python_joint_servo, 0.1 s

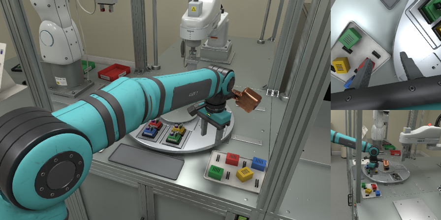R joints 39 15 89 0 77 14, 636 -466 95, 0 0 -100, 80 59 0, 58. Base. Camera -47 -308 647, 84 0 -54, 0 -100 0
arm.servo_j([0.683, 0.254, 1.548, 0.003, 1.339, 0.252])
arm.gripper.move(0.058)
base.move(0.000, 0.000, 0.000)

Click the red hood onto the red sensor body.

arm.servo_j([0.759, 0.289, 1.532, 0.000, 1.313, -0.232])
